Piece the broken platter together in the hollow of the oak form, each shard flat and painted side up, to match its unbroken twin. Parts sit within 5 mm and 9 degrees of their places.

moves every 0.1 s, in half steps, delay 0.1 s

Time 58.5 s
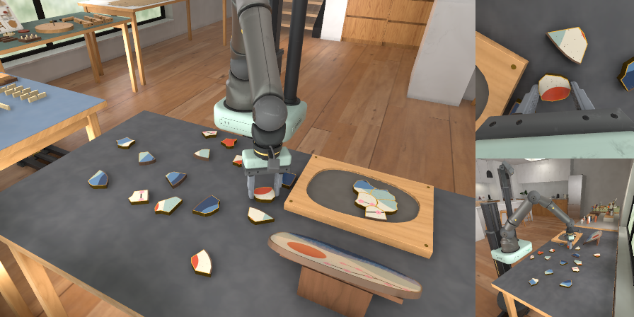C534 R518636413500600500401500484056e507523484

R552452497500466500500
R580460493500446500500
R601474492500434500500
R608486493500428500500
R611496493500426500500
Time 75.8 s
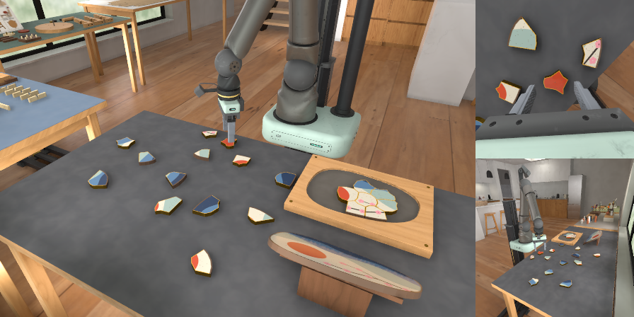C534 R494631478500600500478500598069e543501506

hold
hold
R500518500
R500536500
R500538500500502500500
R501528502
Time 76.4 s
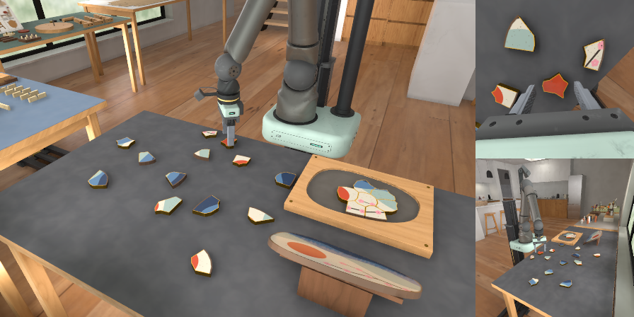C534 R494635478500600500478500598069e541502502

R500516500
R500506500500500500460
R500500500500500500460
R500500500500500500460
R500500500500500500490
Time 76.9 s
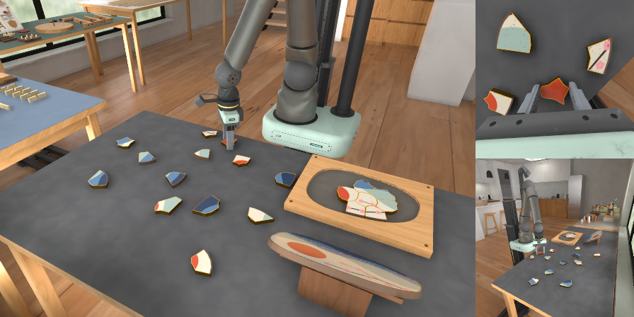C534 R494639478500600500479500598051e538503499

R500498500500500500490
R500490500500500500490
R500478500
R506464494
R514452484
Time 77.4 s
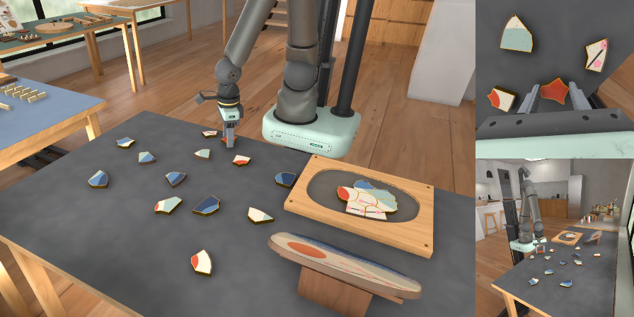C534 R494635478500600500479500598051e540503501

R536448464
R558452441
R574468425500498500500
R581482418
R583492414
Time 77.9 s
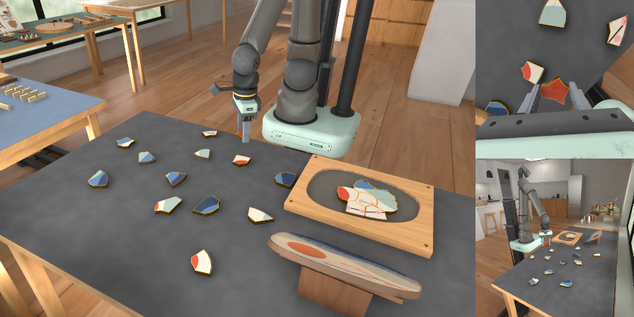C534 R508624464499600500478500598051e548499512

R583496414
R583500414499498498500
R583500414
R583500414
R583500414e528514446
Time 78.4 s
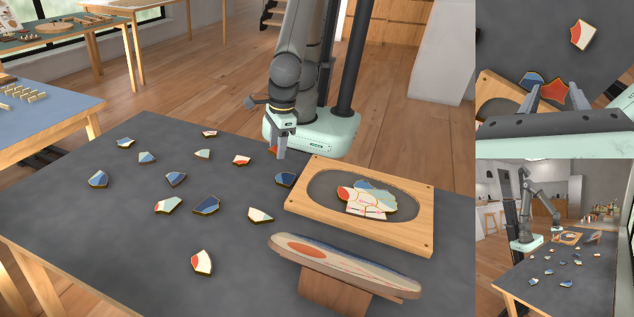C534 R531623441499600500477500597051e552501503

R583502414e533518442
R583506417499498498500
R579512422
R570518427
R554526446
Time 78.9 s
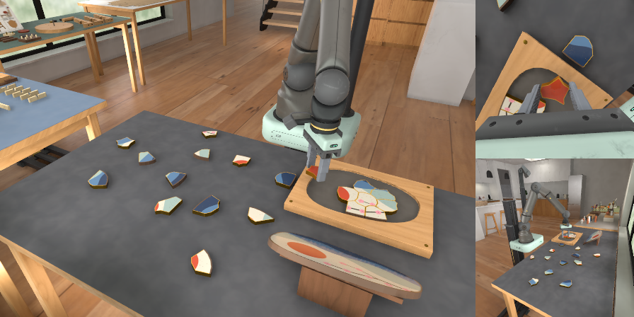C534 R553625418500600500477500597051e560506487

R534530468
R514520484
hold
R498500501
hold
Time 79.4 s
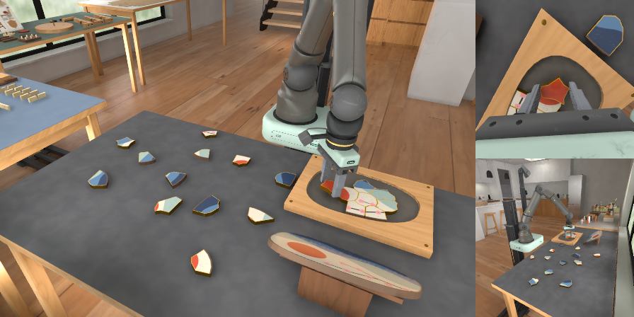C534 R560630412500600500477500597051e564510478

hold
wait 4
R498504501
R498510501
R500510500
R502508499
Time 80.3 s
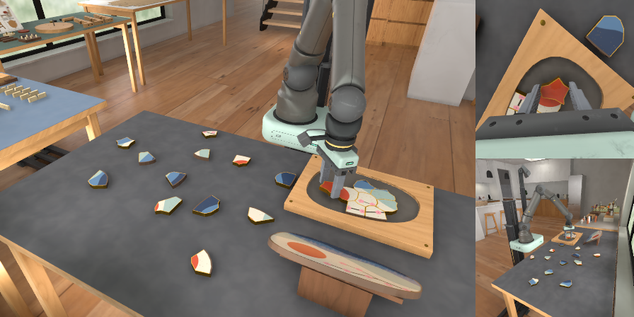C534 R559631412500600500477500597051e564511478

R503506501
R504504500
R502510499
R502516499
R500510500
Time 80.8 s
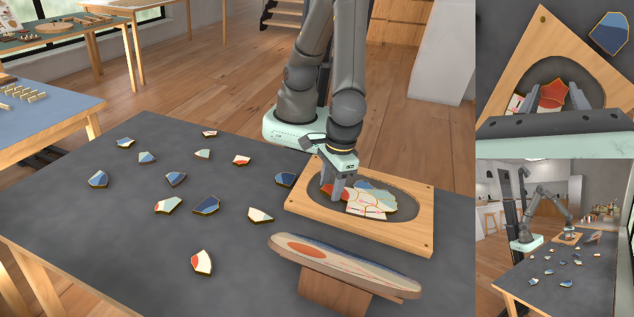C534 R560634412500600500477500597051e565512477

R500502500
hold
hold
R500500500500502500510
R500500500500502500508
hold
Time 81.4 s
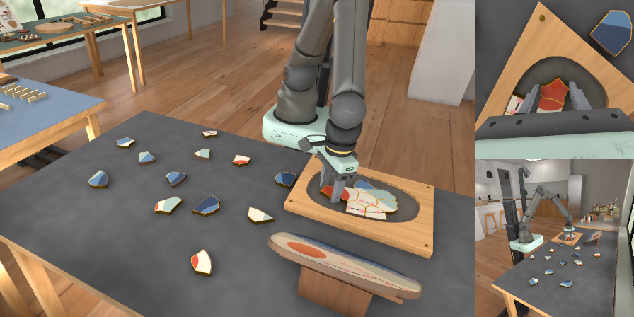C534 R560635412500600500477500597054e565512476

hold
R500494500
R500482500
R494468506500498500500
R485456514500494500500
